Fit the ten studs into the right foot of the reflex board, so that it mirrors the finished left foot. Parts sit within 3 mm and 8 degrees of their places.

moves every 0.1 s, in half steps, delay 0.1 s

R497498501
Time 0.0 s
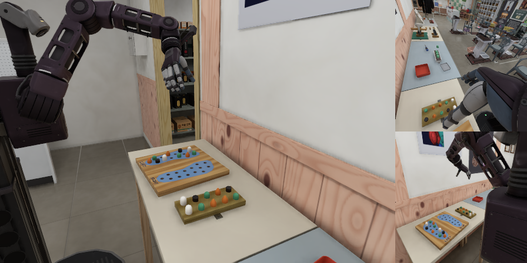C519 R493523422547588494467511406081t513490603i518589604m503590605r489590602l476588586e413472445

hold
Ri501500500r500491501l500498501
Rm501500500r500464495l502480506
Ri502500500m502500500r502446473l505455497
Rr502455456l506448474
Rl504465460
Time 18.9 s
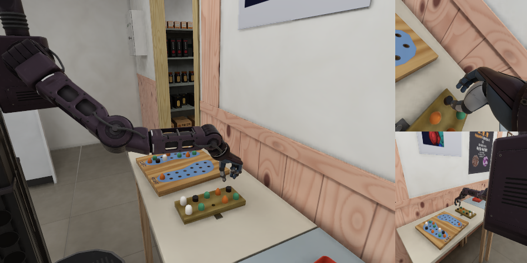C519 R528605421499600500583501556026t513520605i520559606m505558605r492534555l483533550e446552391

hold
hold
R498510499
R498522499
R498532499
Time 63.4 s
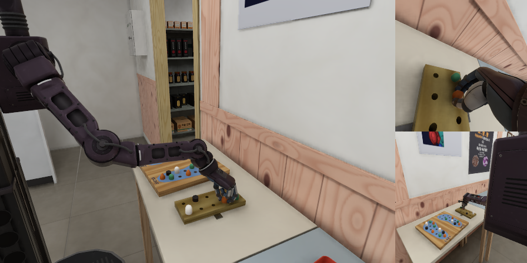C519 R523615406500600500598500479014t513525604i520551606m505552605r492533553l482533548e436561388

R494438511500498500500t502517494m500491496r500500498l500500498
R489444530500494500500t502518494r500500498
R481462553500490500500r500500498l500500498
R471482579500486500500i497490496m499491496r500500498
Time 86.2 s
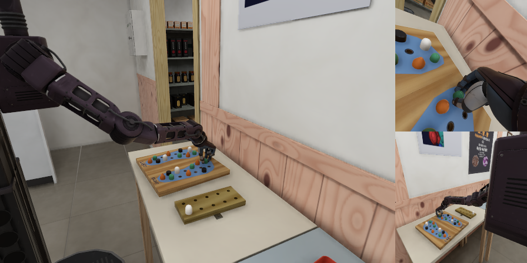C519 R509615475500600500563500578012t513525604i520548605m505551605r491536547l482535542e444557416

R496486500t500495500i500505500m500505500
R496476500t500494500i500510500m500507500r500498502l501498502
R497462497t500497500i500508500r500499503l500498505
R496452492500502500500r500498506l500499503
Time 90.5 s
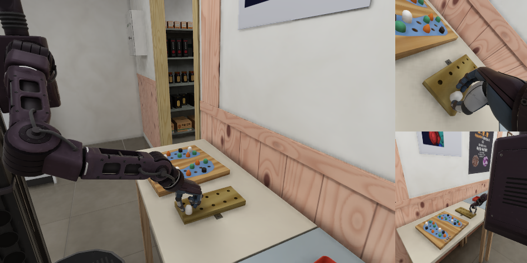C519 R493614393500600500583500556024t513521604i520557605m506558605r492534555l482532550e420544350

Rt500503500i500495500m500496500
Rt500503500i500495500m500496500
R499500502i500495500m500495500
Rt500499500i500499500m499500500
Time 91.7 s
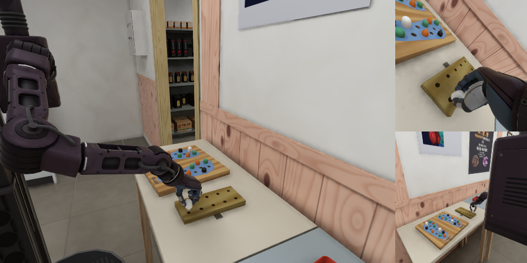C519 R493608393500600500583500556014t513525604i520551605m505553605r492534551l483533547e420542348

R512464549
R518482573t501517494r500500498l500500498
R524492590
R527498601
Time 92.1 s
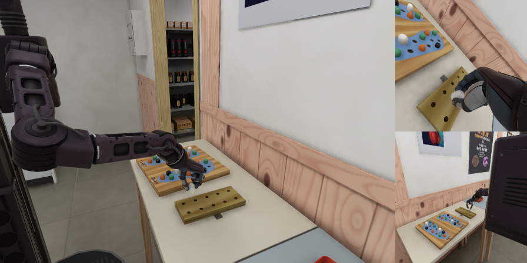C519 R496601405500600500583500556014t513525604i520551605m506553605r492534549l482533544e424542351

R526500603502500501500r500501499l500501499
R525498601
R523498600
R525498601
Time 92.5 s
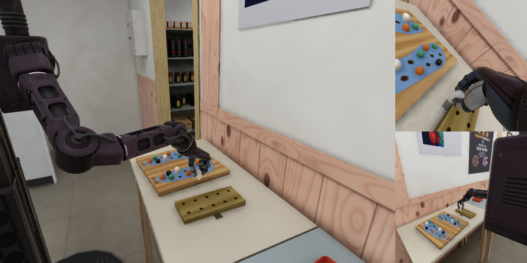C519 R502601426499600500583500556014t513525604i520551605m506553605r492535548l482534543e432552366

R525500601r500501499l500501499
R525500599
R524500598
R520502590
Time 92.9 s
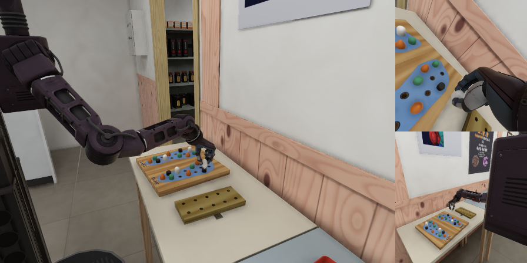C519 R508601450499600500583500556014t513525604i520551605m506553605r492536547l482535542e440558390

R519504582
R515504563
R509502546
R503502527
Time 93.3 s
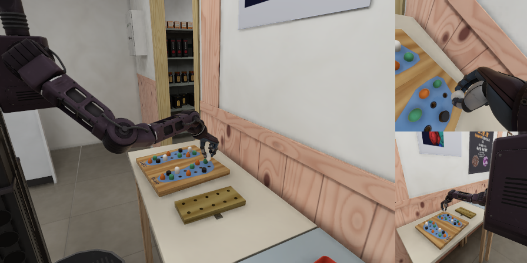C519 R512602463499600500583500556014t513525604i520551605m506553605r492536547l482535542e443558402

R500500511
R499498504
hold
hold
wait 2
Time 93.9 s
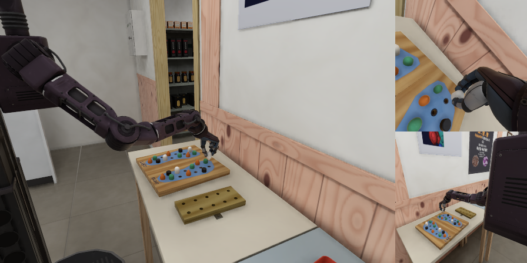C519 R512603465500600501583500556014t513525604i520551605m506553605r492536547l482535542e444558406

hold
R498498499
R496498499
R496498499
R498498499
hold
R497500501t501520493i499490497m499490496
R497508501t502525489i498487495m499487494
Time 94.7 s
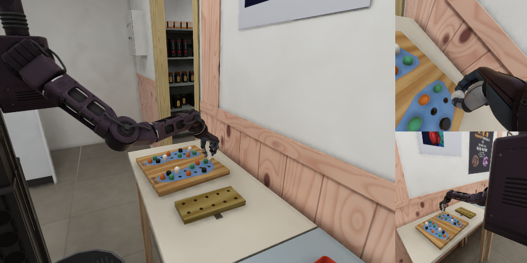C519 R512603465500600501583500556014t513525604i520551605m505553605r492536547l482535542e444558406

R497516503t502526489
R499524504t502527489i497486495m499486494
R499530502
R497526501
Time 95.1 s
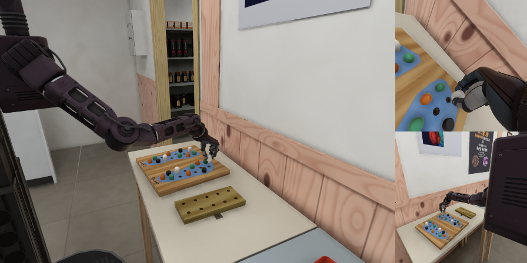C519 R512607465500600501583500556013t512526604i520550605m504553605r492536547l482535542e443558407

R497520501i498486494
R497516501m501485493
R498516499
R496520499
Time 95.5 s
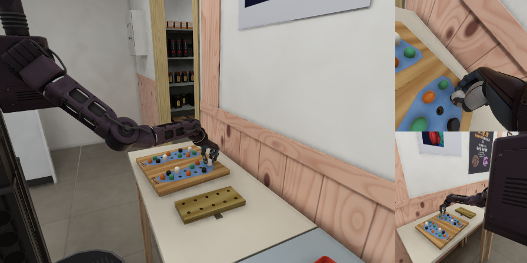C519 R512611466500600501583500556012t512526604i520549605m505553605r492536547l482535542e443559409

R496526499
R498528499
R499528497
R497534497t504527488i497489496m499486494
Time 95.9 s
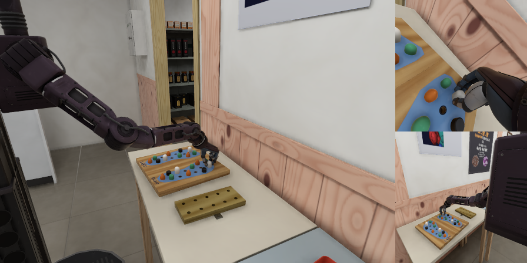C519 R512614466501600502583498556012t511526604i521548605m506552605r492536547l482535542e442559410

R498538495i497488495
R498536495
hold
hold
R499514497t502514496i498494498m499493498
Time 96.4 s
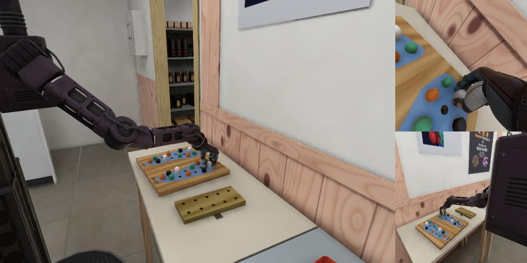C519 R512615466501600502583498556012t511526604i521548605m506552604r492536547l482535542e442559411

R499502497t500500501i499500500m500499500
R499498497t500498500i500502500m500502500
R499496497t500496500i500504500m501504500
R498488499t501495499i500509500m500506500r500500501l500500501
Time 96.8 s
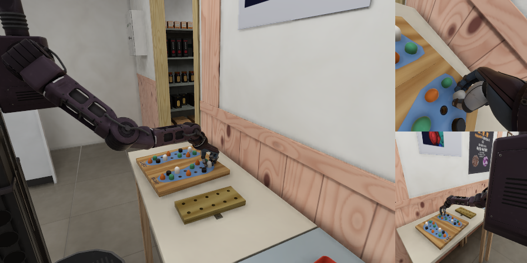C519 R512615466500600501583500556015t511523605i520549605m506553605r492536547l482535542e442560410

R497476501i500510500m500506500r500497503l501498504
R497458501t501498500i500507500m499503500r500499505l500499503
R496442500r500499503l501498505
R491424495501500496500i499500500r500500502
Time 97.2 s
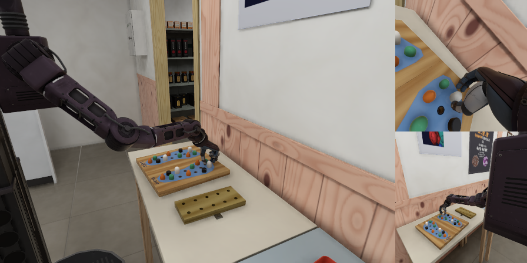C519 R512610465500600501583500556028t512519604i521559605m506560605r492534550l482534545e443559408

R482416485504500489500t500501500r500501503l500499503
R467420469510500478500r500500503
R453434455513500471500l500500501
R445454448514500469500r500500502l500500501
